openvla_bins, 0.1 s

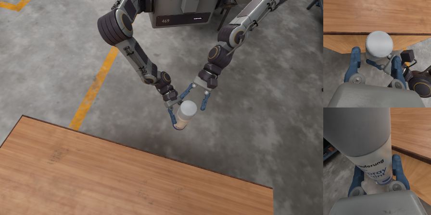R 87 40 679, 48 88 4, -84 47 -28, 65. L 118 -23 587, -44 83 35, -85 -51 14, 72. Base. Camera 742, 9 -40 -91

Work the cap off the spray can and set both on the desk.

128 128 128 128 128 128 196 126 132 129 128 128 128 255 128 128 128
